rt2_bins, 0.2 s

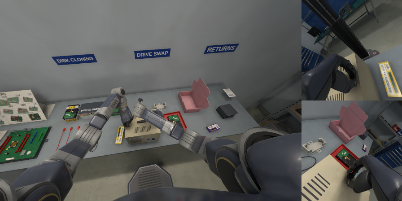R 447 -113 995, 1 0 -100, 14 -99 0, 12, tips 15 34 124, 24 61 125, 6 60 124, -10 43 56, -22 42 51. L 456 106 994, -1 -1 -100, 98 20 -1, 12, tips 15 -33 123, 24 -59 125, 7 -61 125, -10 -43 56, -22 -42 51. Base. Head -10 52. Camera 108 -12 1679, 60 -11 -79, -17 -98 0

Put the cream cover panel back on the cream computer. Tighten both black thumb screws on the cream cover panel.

0 128 128 129 129 129 122 224 126 119 130 129 133 130 128 131 129 128 128 128 128 128 128 129 128 128 128 128 122 224 129 136 130 129 123 130 128 123 130 128 128 128 128 128 128 128 128 128 128 128
